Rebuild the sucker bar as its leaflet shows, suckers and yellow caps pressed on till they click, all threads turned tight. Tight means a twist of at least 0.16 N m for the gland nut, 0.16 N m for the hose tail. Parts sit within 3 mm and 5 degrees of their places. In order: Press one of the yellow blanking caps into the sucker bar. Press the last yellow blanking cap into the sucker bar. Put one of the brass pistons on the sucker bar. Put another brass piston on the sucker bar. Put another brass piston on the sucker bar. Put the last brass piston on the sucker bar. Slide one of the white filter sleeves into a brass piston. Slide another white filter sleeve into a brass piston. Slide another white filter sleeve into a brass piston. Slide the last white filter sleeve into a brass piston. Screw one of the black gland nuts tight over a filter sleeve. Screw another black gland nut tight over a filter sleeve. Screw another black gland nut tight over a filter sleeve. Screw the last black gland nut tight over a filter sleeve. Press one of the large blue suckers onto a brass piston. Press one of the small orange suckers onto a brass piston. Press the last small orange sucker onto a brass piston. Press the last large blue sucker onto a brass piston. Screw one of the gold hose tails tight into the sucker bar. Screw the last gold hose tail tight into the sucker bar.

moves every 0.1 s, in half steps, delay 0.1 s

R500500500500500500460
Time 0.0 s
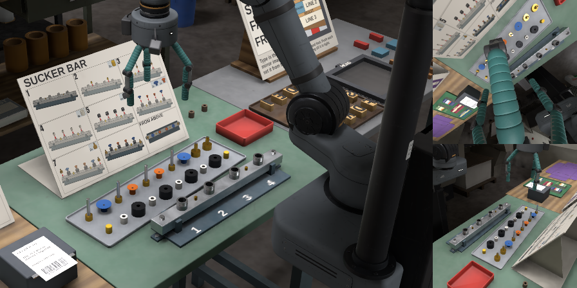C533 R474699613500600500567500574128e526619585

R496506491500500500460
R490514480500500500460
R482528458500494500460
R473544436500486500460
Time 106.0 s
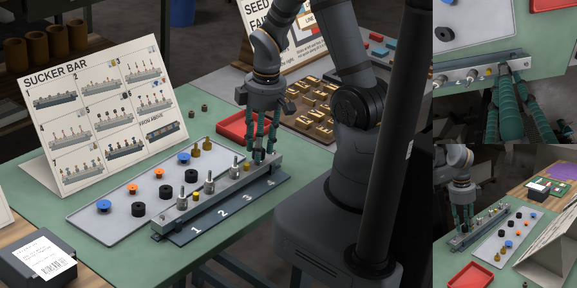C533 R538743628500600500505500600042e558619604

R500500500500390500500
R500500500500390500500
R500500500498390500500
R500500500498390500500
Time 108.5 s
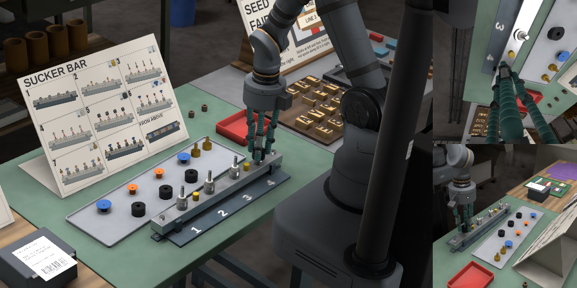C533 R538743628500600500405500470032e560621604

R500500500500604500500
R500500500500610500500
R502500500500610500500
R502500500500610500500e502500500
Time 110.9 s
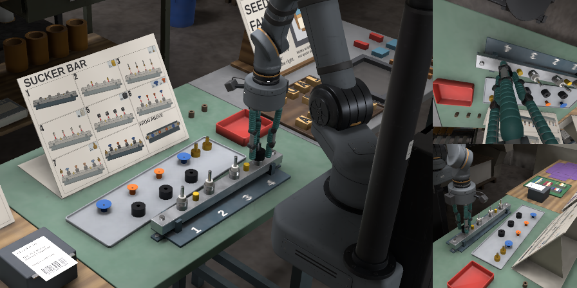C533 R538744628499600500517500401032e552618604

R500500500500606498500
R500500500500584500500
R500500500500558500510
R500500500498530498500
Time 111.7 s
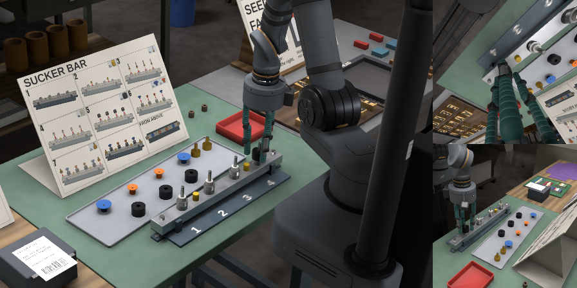C533 R538744628500600500434500425042e550617604

R500500500500436500500
R500500500500410500500
R500500500500396500500
R500500500498392500500
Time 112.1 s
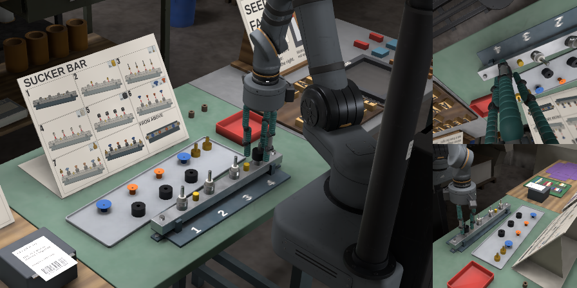C533 R538744628500600500470500404042e550617604

R500500500498390502500
R500500500500390502500
R500500500500390502500
R500500500500388500500
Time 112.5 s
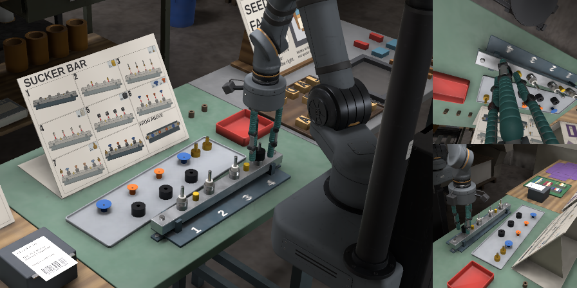C533 R538744628500600500549500413042e552618604

R500500500500390500500
R500500500498390500500
R500500500498392500500
R500500500498390502500
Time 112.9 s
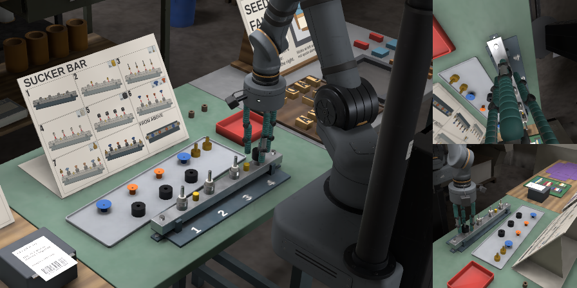C533 R538744628500600501595500468042e553618604

R500500500500390502500
R500500500500390502500e516506499
R500500500500390500500
R502500500498388500500
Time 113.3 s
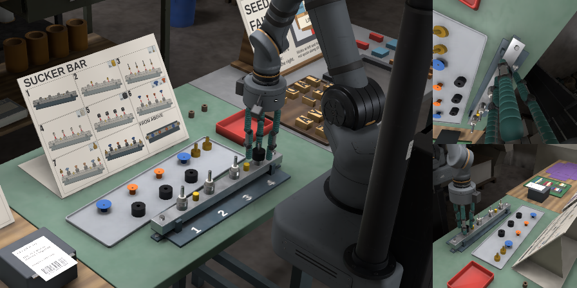C533 R538744628500600500583500556042e556619604

R500500500498390500500
R500500500500390500500
R500500500500390500500
R500500500498390500500
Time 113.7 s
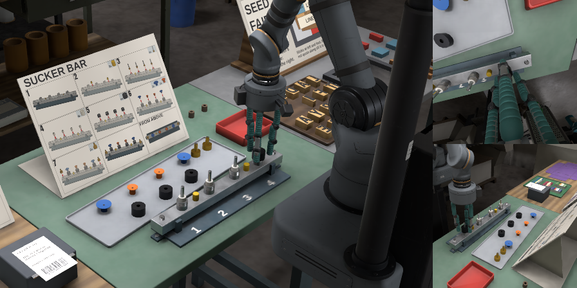C533 R538744628500600500514500599042e557620604

R500500500498390500500
R500500500500390502500
R500500500500390502500
R500500500500390500500
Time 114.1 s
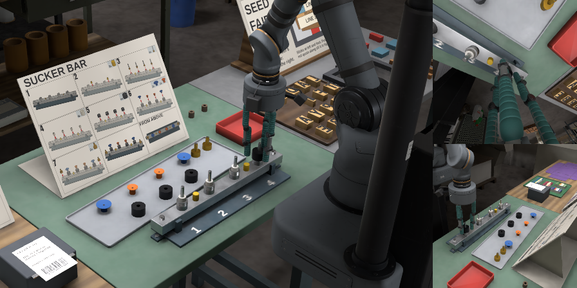C533 R538744628500600500437500577042e559620604

R500500500500388500500
R500500500500390500500
R500500500500396500500
R500500500500416500500
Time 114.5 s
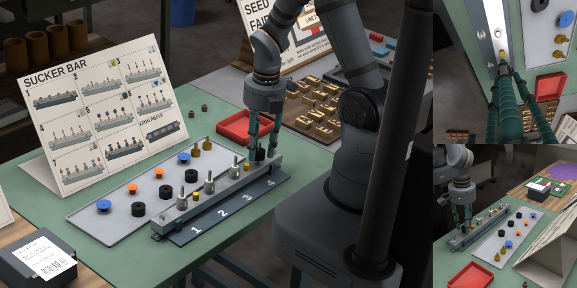C533 R538744628500600500400500506042e560621604

R500500500500440500500
R500500500500468500500
hold
hold
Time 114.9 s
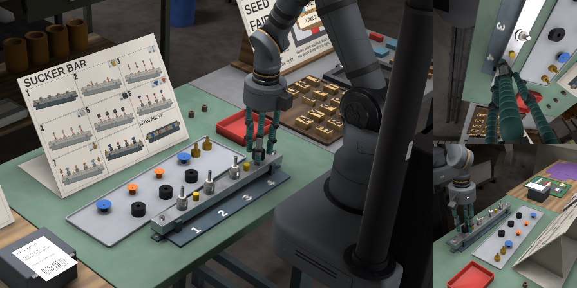C533 R538744628500600500408500462042e560621604

R500500500500502500480
hold
hold
hold
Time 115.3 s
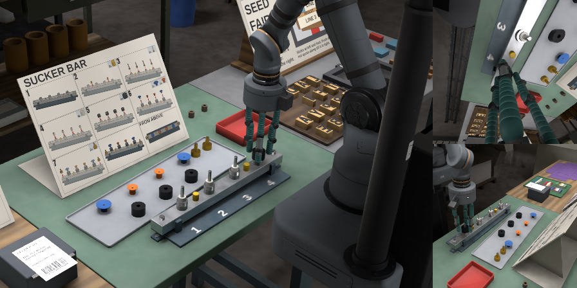C533 R538744628500600500408500460041e560621604

hold
hold
hold
hold
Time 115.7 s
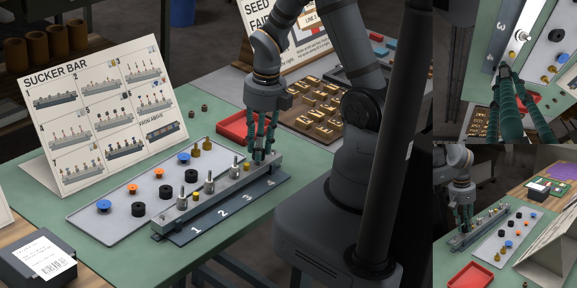C533 R538744628500600500408500460032e560621604

hold
hold
R500500500500532500500
R500500500500566500500
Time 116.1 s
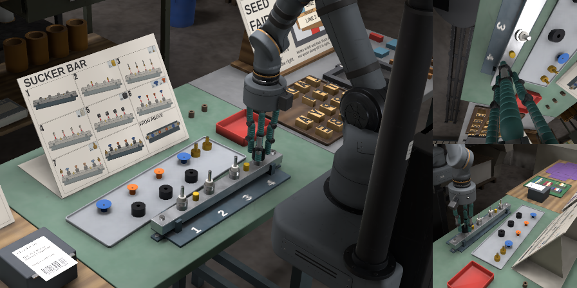C533 R538744628500600500408500460032e560621604

R500500500500590500500
R500500500500604500500
R500500500500610500500
R500500500500610500500
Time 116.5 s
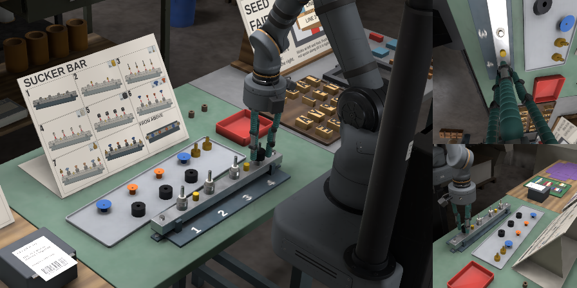C533 R538744628500600500402500521032e559620604

R500500500500610500500e500500502
R500500500500610500500
R502500500500610500500
R500500500500610500500
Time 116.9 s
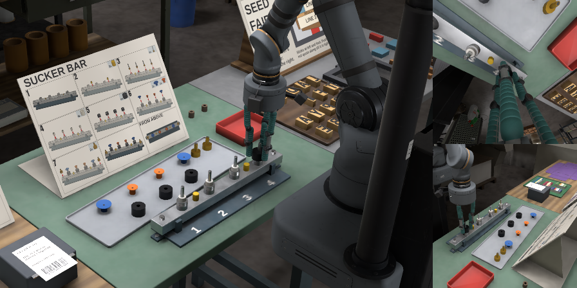C533 R538744628500600500449500586032e559620604

R500500500500610498500
R500500500500610500500
R500500500500610500500
R500500500500610498500
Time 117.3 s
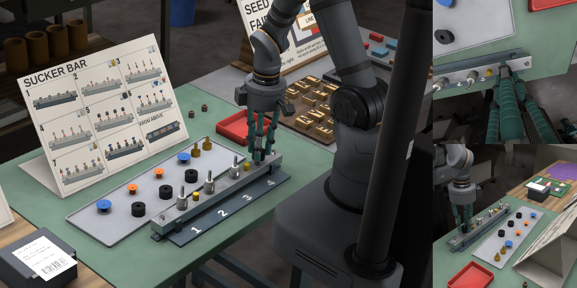C533 R538744628500600500529500596032e557619604

R500500500500610500500
R500500500500612500500
R500500500500610498500
R500500500500610500500
